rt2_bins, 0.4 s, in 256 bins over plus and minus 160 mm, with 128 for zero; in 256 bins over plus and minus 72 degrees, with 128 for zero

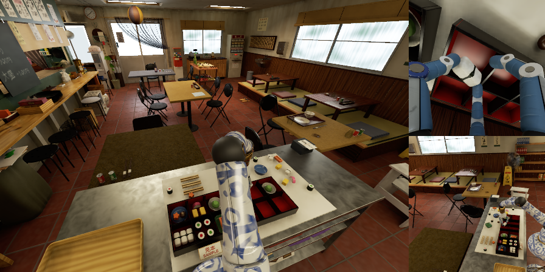R 494 -244 902, -10 4 -99, -7 -100 -4, 52, tips 0 -36 147, 25 15 146, -31 19 147. Base. Camera 24 122 1598, 79 -27 -55, -32 -95 0

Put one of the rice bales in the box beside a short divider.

0 68 110 126 129 130 66 188 128 128 128 128 128 128 128 128 128 128 128 128
